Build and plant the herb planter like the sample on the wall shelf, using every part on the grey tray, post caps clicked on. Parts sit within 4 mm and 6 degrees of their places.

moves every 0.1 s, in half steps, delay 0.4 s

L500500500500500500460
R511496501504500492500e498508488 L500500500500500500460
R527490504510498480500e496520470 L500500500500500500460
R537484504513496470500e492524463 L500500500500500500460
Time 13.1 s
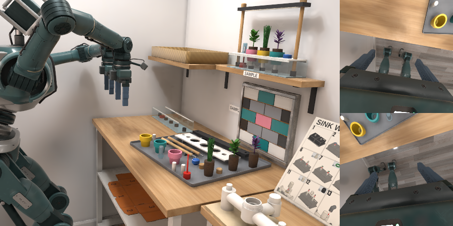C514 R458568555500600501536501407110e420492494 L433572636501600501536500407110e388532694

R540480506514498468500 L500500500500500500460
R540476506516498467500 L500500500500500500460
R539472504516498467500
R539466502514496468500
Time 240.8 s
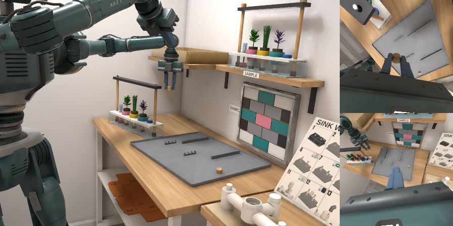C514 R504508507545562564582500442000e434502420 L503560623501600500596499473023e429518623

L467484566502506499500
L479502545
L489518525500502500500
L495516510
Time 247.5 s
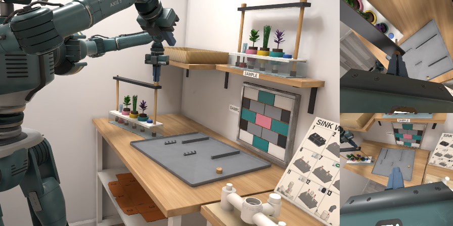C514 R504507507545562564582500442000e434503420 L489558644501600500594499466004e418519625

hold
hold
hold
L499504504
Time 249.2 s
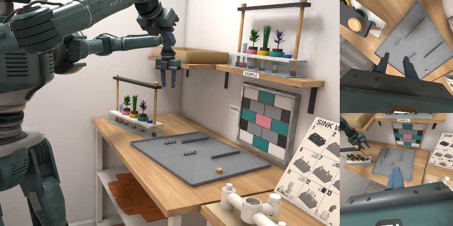C514 R504508507545562564582500442000e434502420 L506562619507600506588497453039e428517623

L550552422505510496500
L550552424506510494500
L550552422506512494500
L550552422505512496500
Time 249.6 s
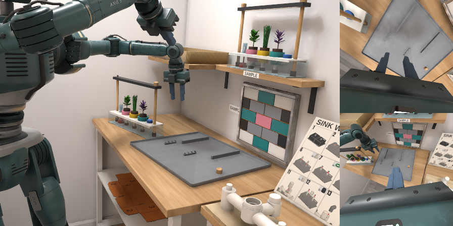C514 R504508507545562564582500442000e434502420 L517573602512599510583496445039e439518620

L550552424505510496500
L552552423507510496500e563514443
L552550421507510496500e562516435
L552546421504510494500
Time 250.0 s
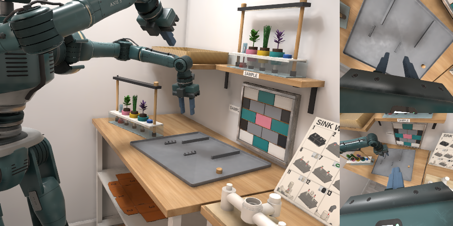C514 R504508507545562564582500442000e434502420 L528584586516598513578496438039e454521612

L547550421505510496500
L550550422507510496500
L552550421507510496500
L548550425505510496500
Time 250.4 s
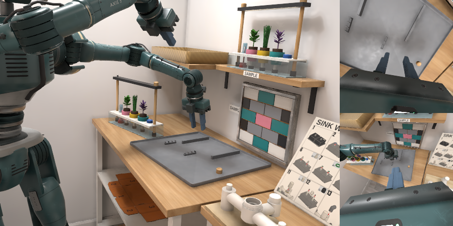C514 R504508507545562564582500442000e434502420 L540595569520597517573497432039e468525599

L543546433505510496500
L535544446505508496500
L523538463
L514532478
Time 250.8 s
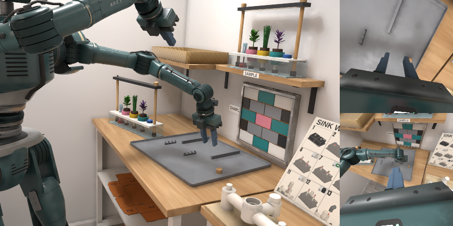C514 R504508507545562564582500442000e434502420 L552607550524595520568499426039e480533577

L506518492
L501506497
hold
hold
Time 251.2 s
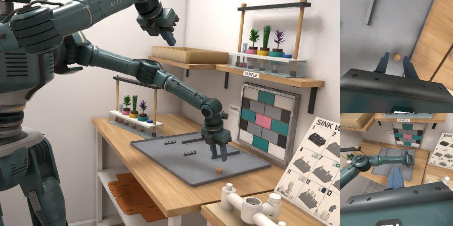C514 R504508507545562564582500442000e434502420 L559616540526594522564500423039e483539563

hold
L501520504
L501540504
L501544502
L502534499
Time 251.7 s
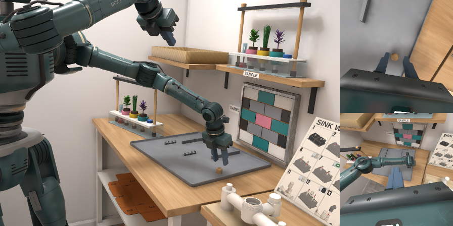C514 R504508507545562564582500442000e434502420 L559617539527594521564499423039e483540562

L500518500
L500506500
hold
L500500500500500500461
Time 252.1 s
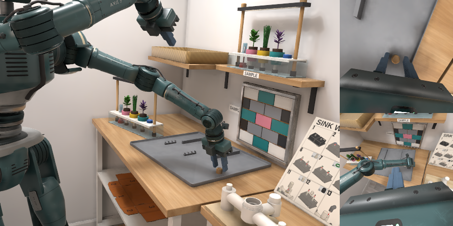C514 R504508507545562564582500442000e434502420 L559625540526594522564500423039e483543559

hold
hold
hold
hold
hold
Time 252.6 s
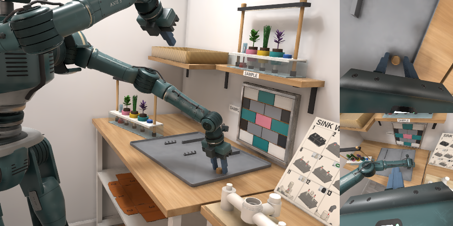C514 R504508507545562564582500442000e434502420 L560626540527594521564499423033e482545557

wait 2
L497480503e506480517
L492458509
L479440524
L465432539
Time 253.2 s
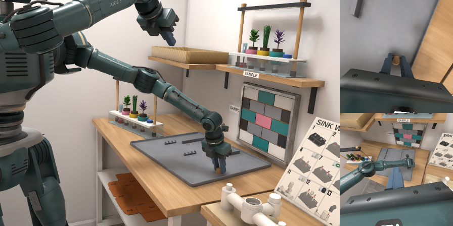C514 R504508507545562564582500442000e434502420 L560626540527594521564499423023e482545557

L453426554501498502500
L445426561501496502500
L440430567500496500500
L439434571500496500500
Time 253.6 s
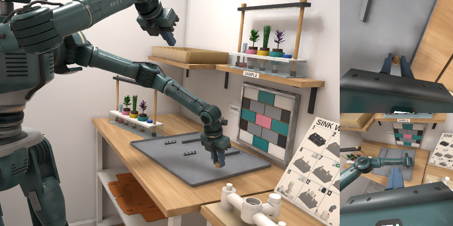C514 R504508507545562564582500442000e434502420 L556617543527594522564499423023e482536571

L438438574501496502500
L437442576501496502500
L437442576500496500500
L436446579500496500500
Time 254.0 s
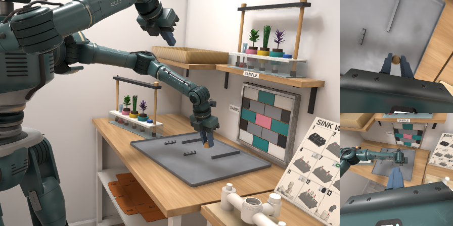C514 R504508507545562564582500442000e434502420 L544602556527594522566499425023e473528592

L436450579503496501500
L436452581503496501500
L436454581
L435456583500496500500e408486548
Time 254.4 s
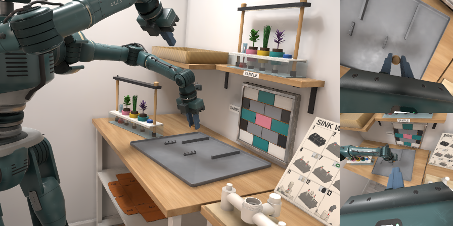C514 R504508507545562564582500442000e434502420 L532591570526594523568499426023e462523605

L436458585e406494540
L435462583501496502500e405498530
L436464585501496502500
L436464585500496500500
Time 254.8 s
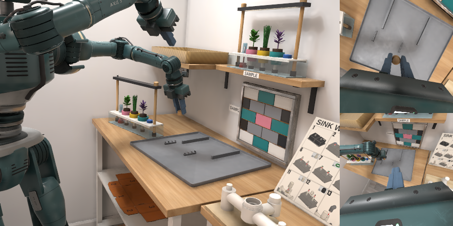C514 R504508507545562564582500442000e434502420 L518580587525594524569500428023e444519617

L436466585500496500500
L436468587e415502503
L437470589501496502500
L437472589500496500500
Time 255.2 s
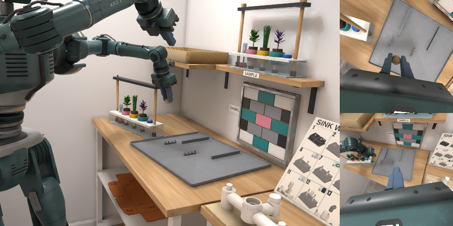C514 R504508507545562564582500442000e434503420 L504572605524594524571500430023e423517624

L437474589500496500500
L438474591502496499500e437504488
L438476591503496501500
L438476591501496502500
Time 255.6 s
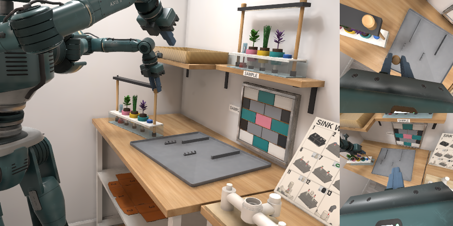C514 R504507507545562564582500442000e434502420 L490565623524594525573499432023e404517625

L438478593500496500500
L438480593500496500500
L440482592500496500500e476504491
L441484594502496499500
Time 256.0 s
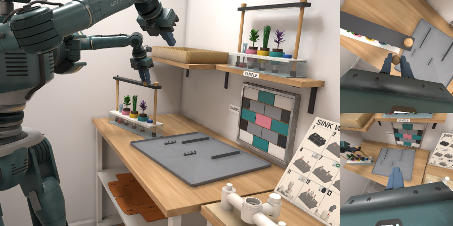C514 R504508507545562564582500442000e434502420 L476560642523594526575500434023e389517623

L441486596502494499500
L441486596
L443488595501496502500
L444492597501496502500
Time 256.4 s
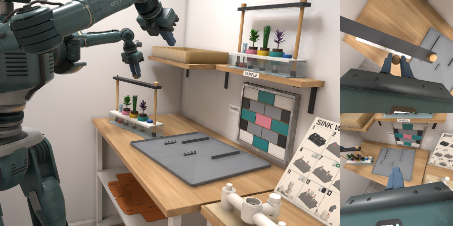C514 R504508507545562564582500442000e434502420 L462555662522594525577499436023e382517620

L445494599502494499500
L448498598502494499500
L454504589503494501500
L463510578503496501500
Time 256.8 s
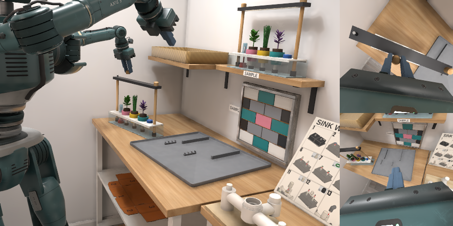C514 R504508507545562564582500442000e434502420 L448553685521594526579499438023e383516621

L472516556
L484520535
L495514516
L499504504500498500500
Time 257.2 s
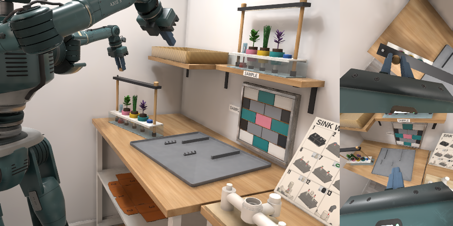C514 R504508507545562564582500442000e434502420 L436553704520594527581499441023e394514624

hold
hold
hold
hold
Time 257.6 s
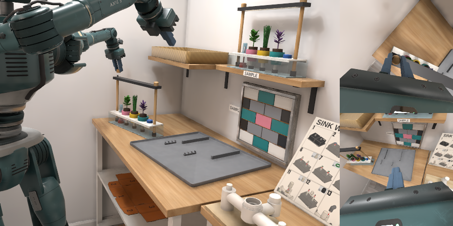C514 R504508507545562564582500442000e434502420 L433556711520594528581500442023e400515625

hold
L497506497
L496512493
L494514496
L497512497
L499512498
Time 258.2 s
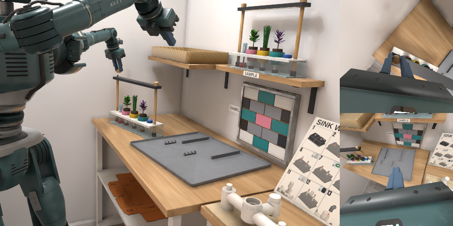C514 R504508507545562564582500442000e434502420 L433556711520594528582500442023e399515625

L500514500
hold
L500504500
hold
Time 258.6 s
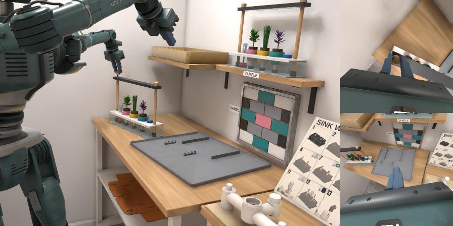C514 R504508507545562564582500442000e434502420 L432559710520594528582500442023e396517624

hold
L500504500
L500508500500500500510
L500506500500500500508
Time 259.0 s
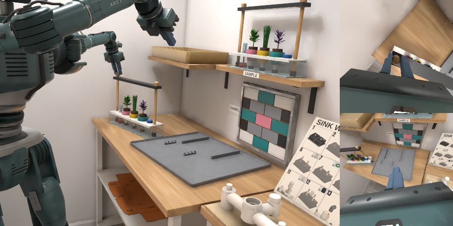C514 R504508507545562564582500442000e434502420 L432560710520594528582500442023e396518624

hold
hold
hold
L501488502
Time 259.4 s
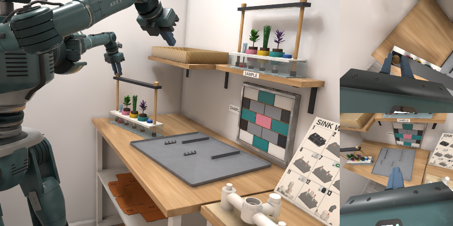C514 R504508507545562564582500442000e434502420 L432562710520594528582500442028e396518624

L501478502
L503478501
L503486501
hold
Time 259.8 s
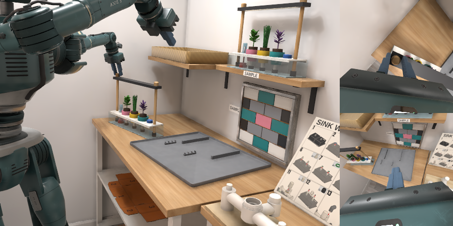C514 R504508507545562564582500442000e434502420 L432561710520594528582500442031e396518624

L501498502
L501500502500500500476
hold
hold
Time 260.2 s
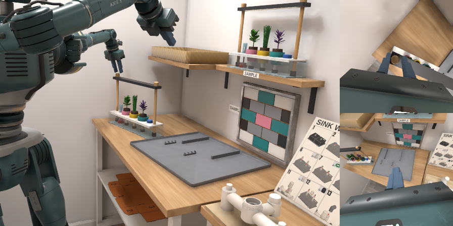C514 R504508507545562564582500442000e434502420 L432557710520594528582499443031e398516624

hold
hold
hold
hold
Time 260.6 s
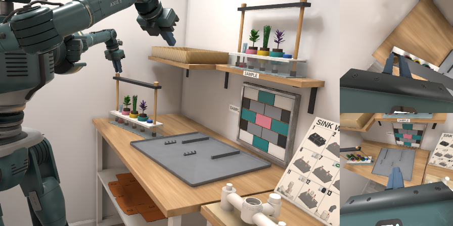C514 R504508507545562564582500442000e434502420 L433557710520594528582499442011e398516624

L500504500
L500510500
L500514500
L498518501
L499522503
L501526502
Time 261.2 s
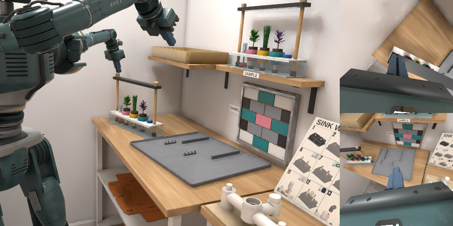C514 R504508507545562564582500442000e434502420 L433558710520594528582499442004e398516624

L501526502
hold
hold
R503500508500500500540 L499508504
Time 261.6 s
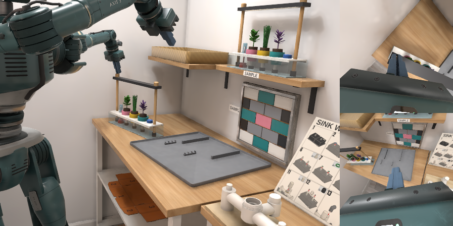C514 R504508506545562564582500442000e434502420 L432558710521594529582500442004e397517624

R503500508500500500540 L499488498497500503540
R501500504498500501540 L499466479498500501540
R499498498500500500540 L494448451500500500540
R499498496500500500540 L488450426500500500540
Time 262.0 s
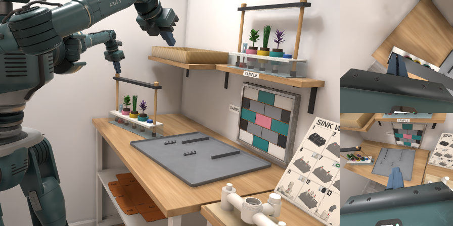C514 R504508506545562564582500442000e434502420 L432558710521593529582500442004e397517624

L488462413500500500538e406494466
L489472417
L490476427e448518477
Re499498498 L494482443e475546489
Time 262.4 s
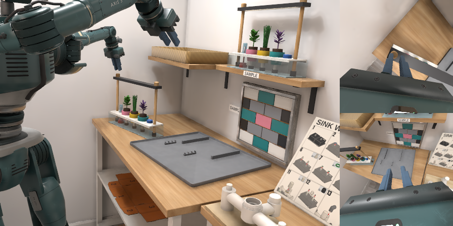C514 R504508507545562564582500442029e434502420 L432552705520594528582500443022e391515623

L494488462e495554497
L498494482e502534499
L500498494
hold
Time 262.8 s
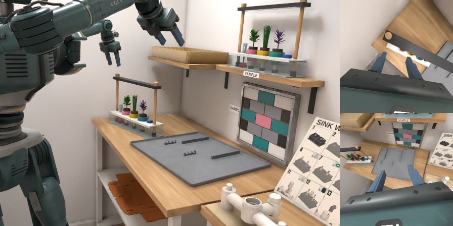C514 R504507507545562564582500442060e434502420 L430545688519594528582500443058e375516617

hold
hold
hold
R498500501
